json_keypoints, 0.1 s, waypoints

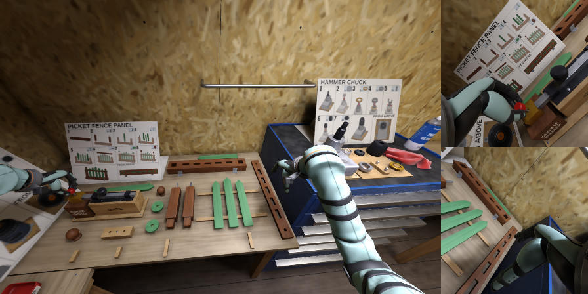R 469 -299 188, 0 0 -100, 100 0 0, 81, tips 13 -10 103, 18 89 104, 3 90 105. L 566 463 151, 0 0 -100, -100 9 0, 11, tips 13 -26 104, 20 -49 105, 5 -49 105. Base. Camera 154 -14 614, 78 -14 -61, -16 -99 2
{"right": {"points": [469.2, -299.0, 307.9, 418.7, -299.1, 188.0, 519.3, -299.1, 187.8], "thumb": [12.6, -10.4, 103.3], "index": [17.8, 89.0, 104.3], "middle": [3.4, 89.6, 105.3]}, "left": {"points": [565.6, 462.7, 270.7, 550.6, 464.1, 150.7, 581.0, 461.4, 150.7], "thumb": [12.9, -26.2, 104.3], "index": [20.2, -49.5, 105.2], "middle": [4.7, -49.2, 104.8]}, "base": [0.0, 0.0, 0.000]}

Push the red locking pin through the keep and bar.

{"right": {"points": [469.8, -299.8, 307.4, 419.2, -299.7, 187.6, 519.8, -299.7, 187.3]}, "left": {"points": [565.6, 462.7, 267.4, 555.9, 463.7, 147.4, 575.8, 461.9, 147.4], "thumb": [13.7, -38.1, 101.1], "index": [18.6, -41.7, 102.4], "middle": [5.4, -44.4, 103.0]}, "base": [0.7, 0.1, -0.001]}
